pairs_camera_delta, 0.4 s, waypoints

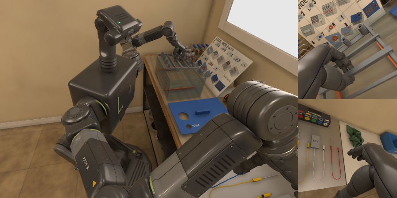R 260 176 352, -4 75 66, 95 24 -21, 96, tips 15 -12 123, 21 106 124, 4 106 125, -13 107 122, -28 104 102. L 197 -274 1116, -12 77 63, -97 3 -23, 7, tips 16 -36 124, 24 -58 126, 7 -58 125, -10 -43 55, -22 -42 50. Base. Camera 719, 4 -75 -66

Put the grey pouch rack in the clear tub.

R: position x=+0 y=+0 z=+0 | L: position x=-4 y=+78 z=+70 rotation rx=-0.1 ry=+0.1 rz=-0.1 grip=-7 thumb thumb_x=+2 thumb_y=-13 thumb_z=-4 index index_x=-1 index_y=+7 index_z=-2 middle middle_x=-1 middle_y=+8 middle_z=-4 ring ring_x=+0 ring_y=+0 ring_z=+0 little little_x=+1 little_y=+1 little_z=+1 | base forward=+0 left=+0 turn_left=+0.0
